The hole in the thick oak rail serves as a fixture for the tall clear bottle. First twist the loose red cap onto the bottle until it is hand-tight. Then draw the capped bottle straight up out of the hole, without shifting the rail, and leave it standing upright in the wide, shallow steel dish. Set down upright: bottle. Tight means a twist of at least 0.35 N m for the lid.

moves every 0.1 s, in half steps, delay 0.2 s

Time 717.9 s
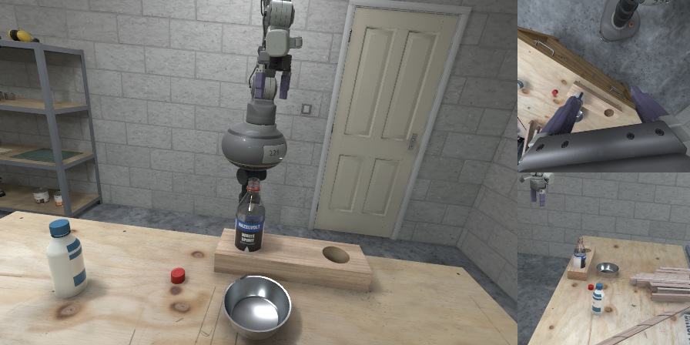C520 R511511461500600500577500564094e509418538

hold
R500506500
R500518500e500518500
R500538500e500536500
R500554500e500550500
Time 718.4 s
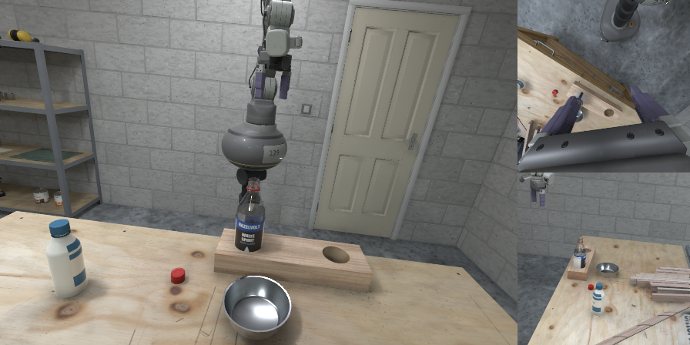C520 R511511461500600500577500564094e509418538

R500560500e500554497
R500558500e501552498
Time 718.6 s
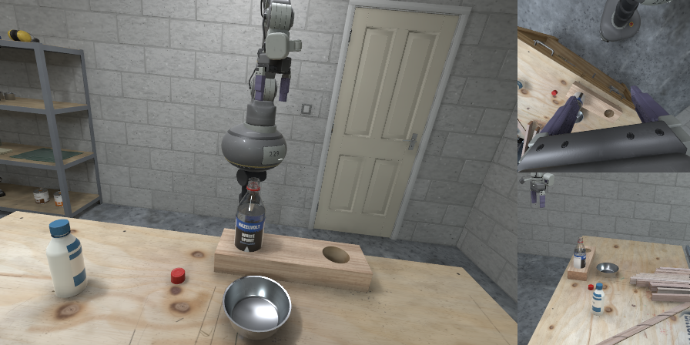C520 R511514461500600500577500564094e509421538

R499548502e500550503
R499532502e499544507
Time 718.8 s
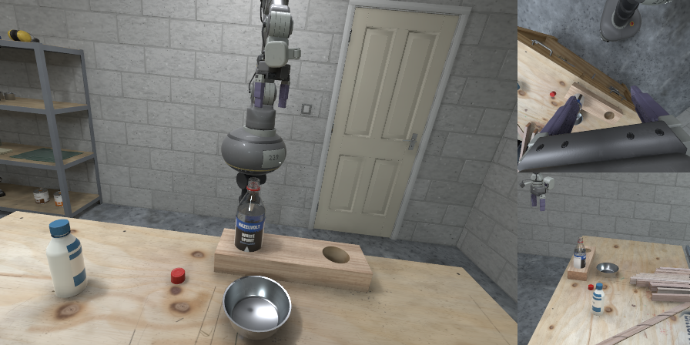C520 R511518461500600500577500564094e509426538

hold
hold
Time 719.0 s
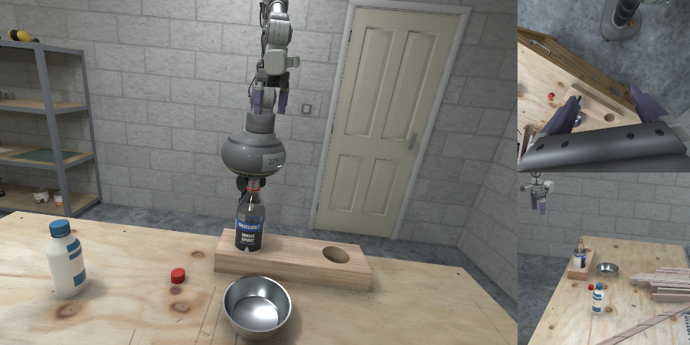C520 R511524461500600500577500564094e509430538

hold
hold
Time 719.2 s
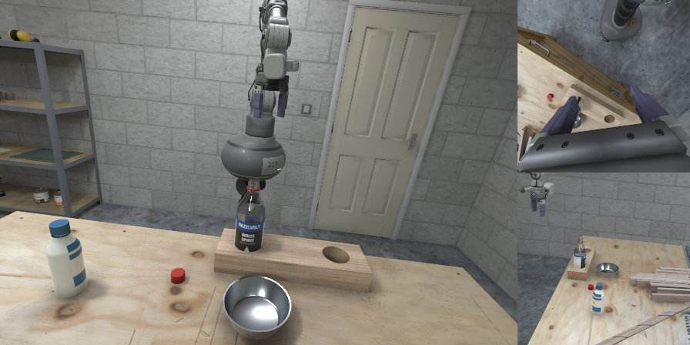C520 R511526461500600500577500564094e509433538

hold
hold
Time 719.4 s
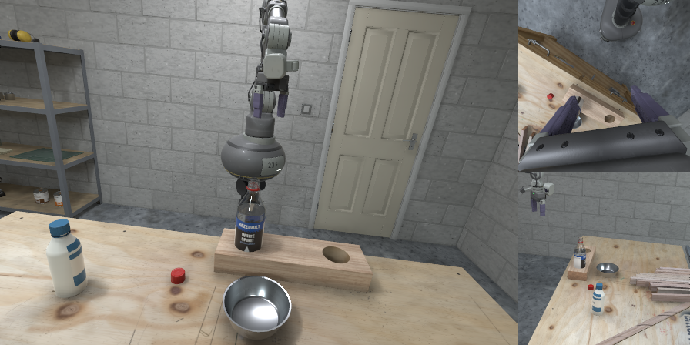C520 R511526461500600500577500564094e509433539

R489506481497504500500
R474514459493506499500
R455526431487514500500
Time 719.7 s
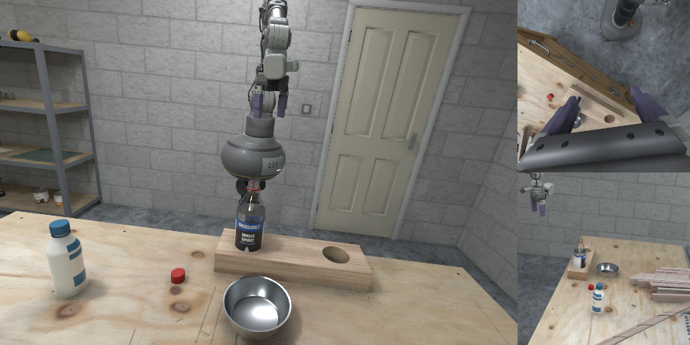C520 R511526461500600500577500564094e509433538

R443536414480518500492
R437548405474524500500
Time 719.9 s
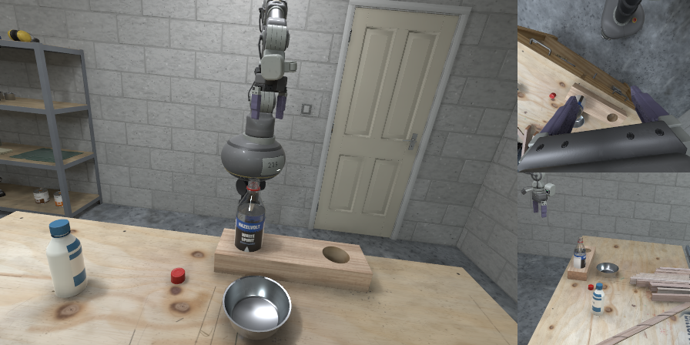C520 R508527457500600498578501562094e509434536

R434556400468528498486
R434560403467530497500
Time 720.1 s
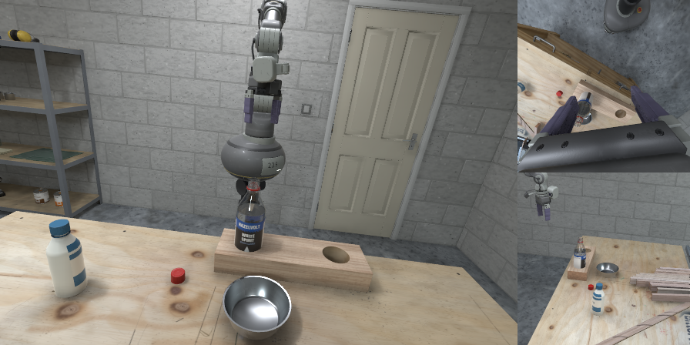C520 R503531449500600492582505557094e508436532

R436560407467532494481
R441560413465532493500
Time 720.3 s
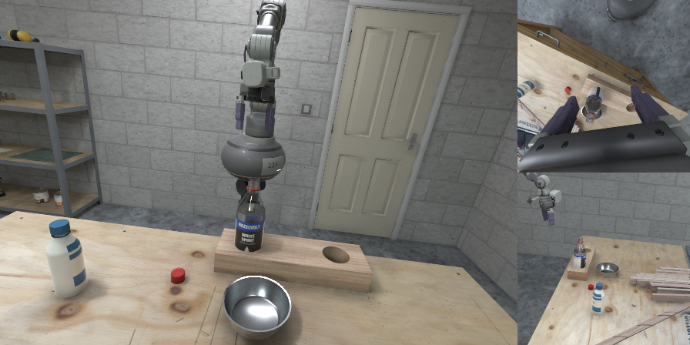C520 R497536441499599484586509550092e507438526

R443560417465530493494
R446562420463530492500
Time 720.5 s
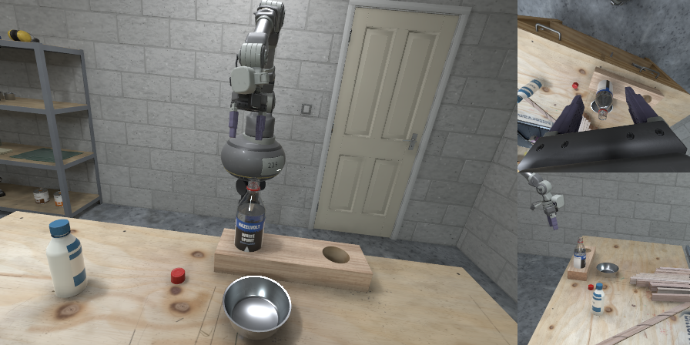C520 R492541433499597475591511540075e506441521

R448564421465530490495
R446568420464530487500
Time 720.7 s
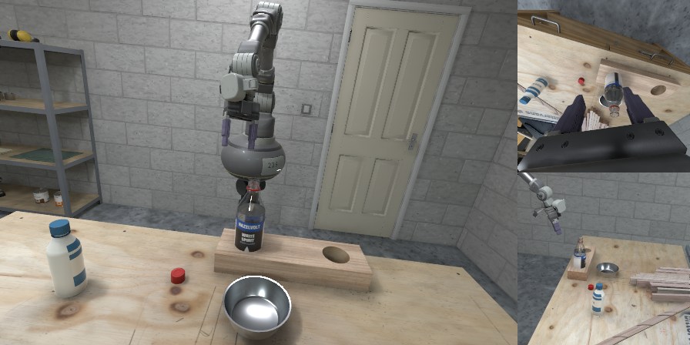C520 R487546425499594465594513531069e504444516

R446570420465528486496
R446576417465526486500
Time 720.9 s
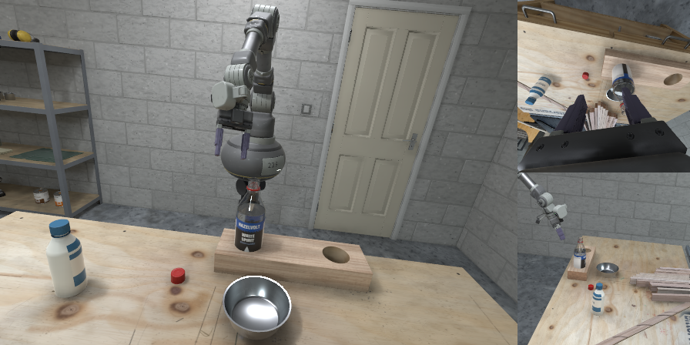C520 R483552419498590456597512521064e500447511

R444582416467526484500
R444588416467524484500
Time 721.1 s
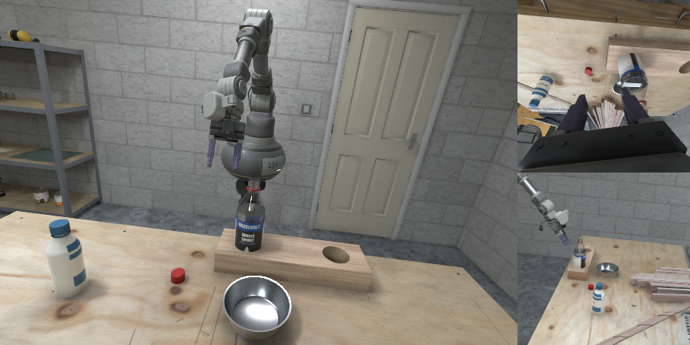C520 R478558412498585448599510512060e495452507

R446592417471520485500
R448596421479514488500
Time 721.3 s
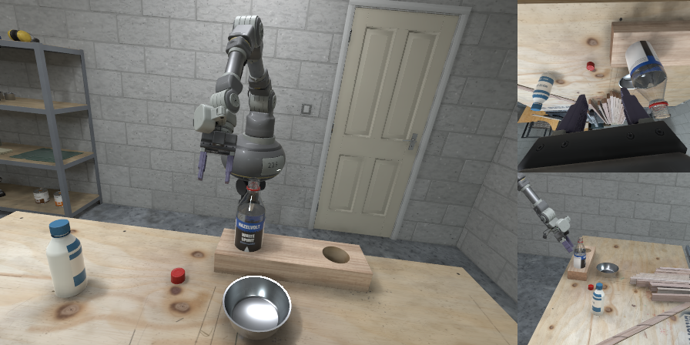C520 R475564406498581442600507506060e487459502

R451600423
R457604428492504497500
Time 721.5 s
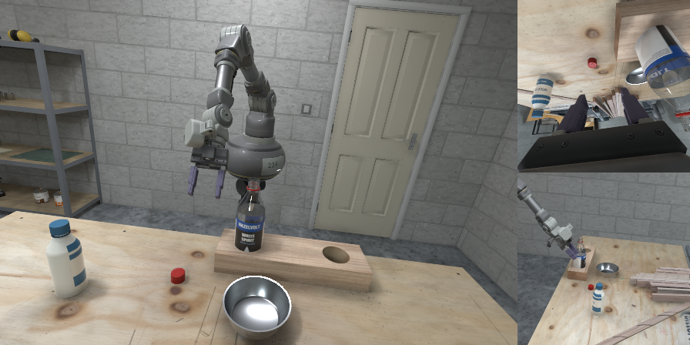C520 R470572399497576436600503499060e477468497

R463604433
R472596445
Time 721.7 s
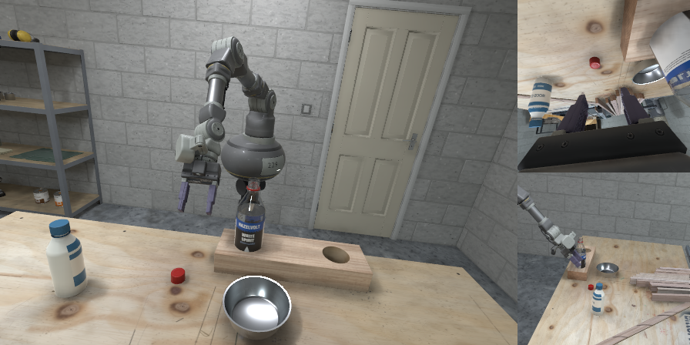C520 R464583390497574432600500496060e471479493

R480582457
R489562471
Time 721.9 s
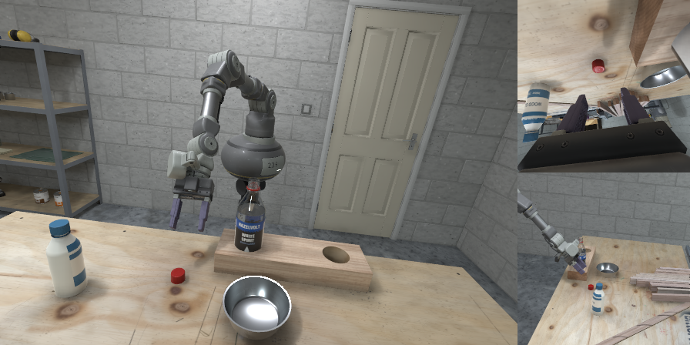C520 R461592385497573432600500495060e469490489

R496544482
R500524490
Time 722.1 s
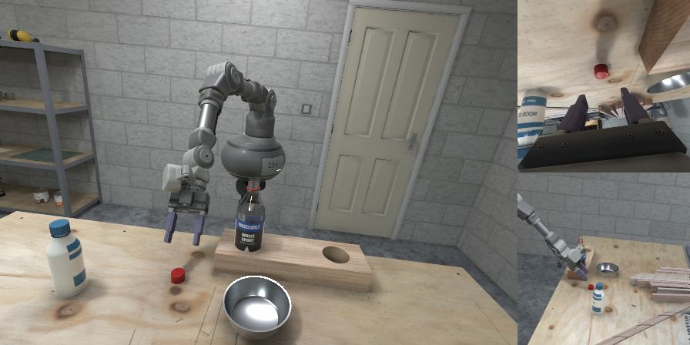C520 R459599381497573432600500495060e468499486

hold
hold
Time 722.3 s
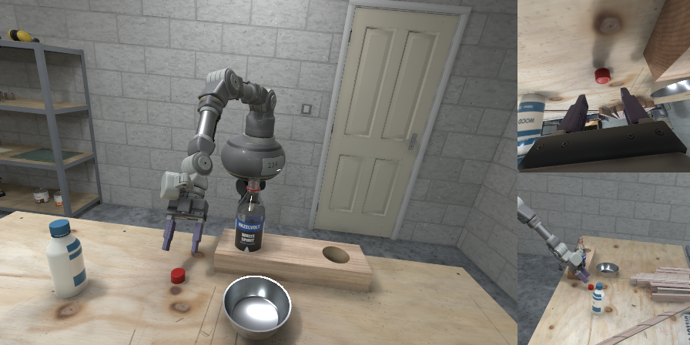C520 R459603380497573431600500495060e469505484

hold
hold
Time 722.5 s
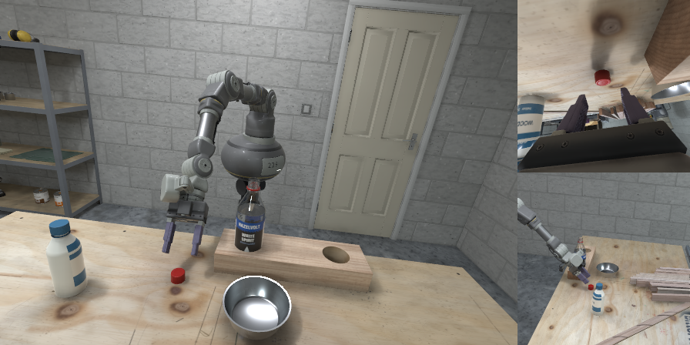C520 R459603379497573431600500495060e469506484

hold
R499508492500500500495
R500518484500500500490
R501534476
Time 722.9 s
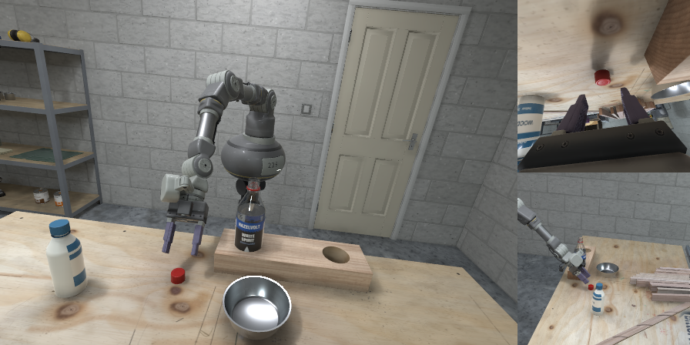C520 R459603379497573431600500495060e469506484

R501542473
R501544476
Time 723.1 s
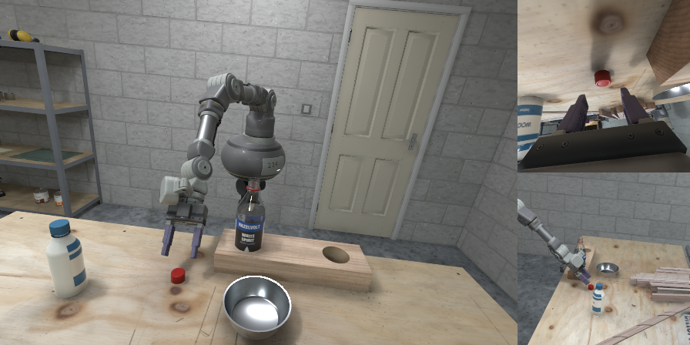C520 R459605378497573431600500495053e470508483

R500540480
R501530486
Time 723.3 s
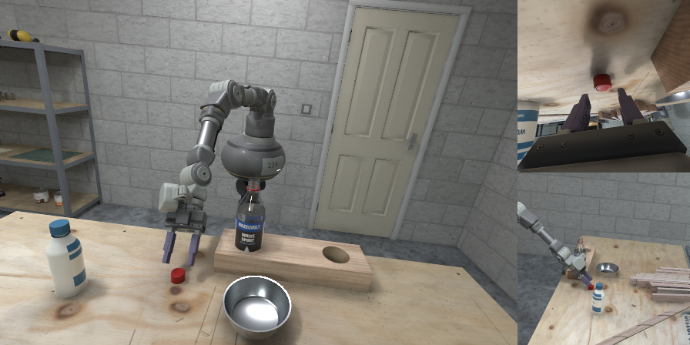C520 R459609375497573431600500495050e471513482

R502522491
R500512497
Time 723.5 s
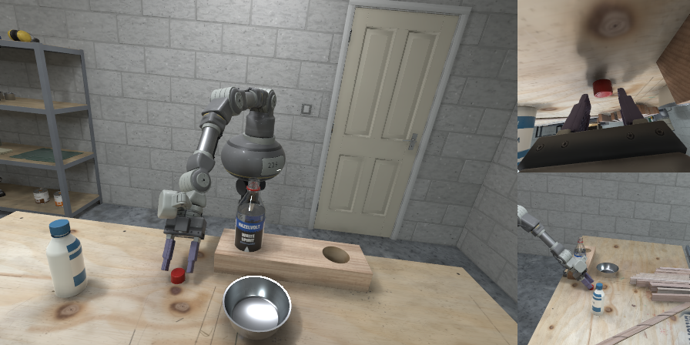C520 R459613373497573431600500495050e473519481

hold
hold
